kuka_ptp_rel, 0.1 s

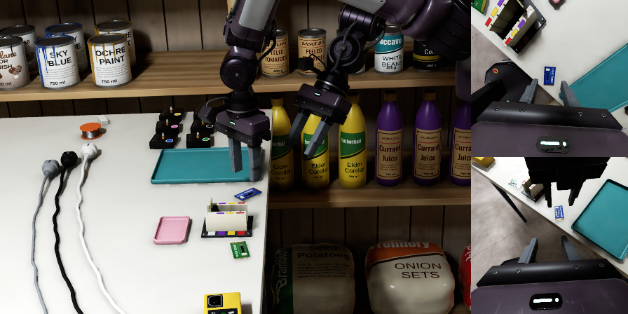R joints 110 0 -129 103 -12 -4 -67, 412 188 81, 12 63 -77, 98 -19 0, 48. L joints -54 139 28 106 -49 16 44, 468 294 58, 0 0 -100, 98 -20 0, 46. Torso joints 691. Camera -422 1309 704, 61 -68 -42, -76 -65 -6

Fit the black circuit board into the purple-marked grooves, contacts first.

R: PTP_REL {A1 -0.14, A2 -0.35, A3 0.16, A4 -0.57, A5 -0.15, A6 0.24, A7 0.10}
L: PTP_REL {A1 2.31, A2 -0.70, A3 -1.77, A4 2.02, A5 -0.35, A6 -2.47, A7 -2.83}
L: GRIP(42.9)
